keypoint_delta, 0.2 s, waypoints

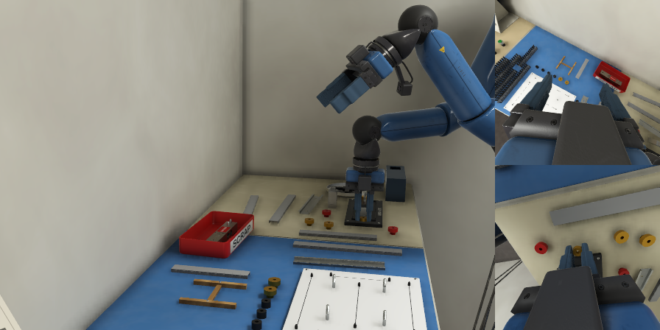R 302 455 1485, 0 100 0, -98 0 22, 18. L 166 126 1173, -74 66 -10, -13 0 99, 94. Base. Camera 497, 0 21 98, 100 0 0

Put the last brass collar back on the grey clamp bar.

R501455504482501504517501496 L500500500 B500500500
